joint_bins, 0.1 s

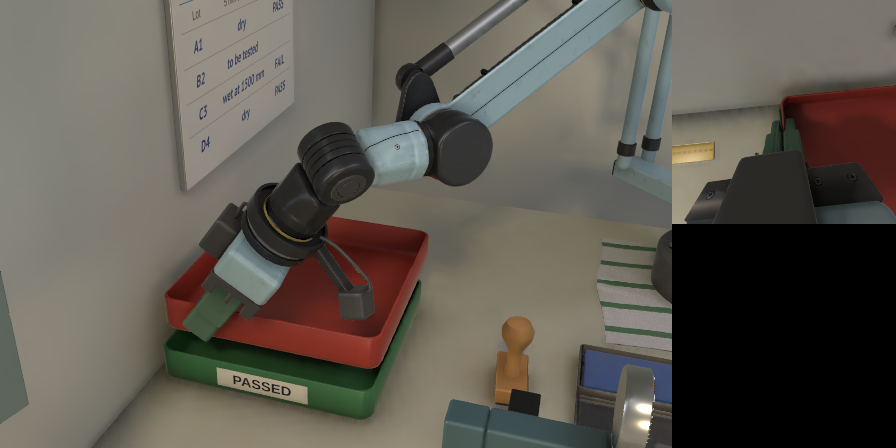R joints 0 50 119 -29 67 46, 591 -100 976, 39 -45 -81, -66 -74 9, 7. Camera 760 482 1374, -41 -79 -45, -89 46 1

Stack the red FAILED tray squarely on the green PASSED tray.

128 130 128 128 128 128 0
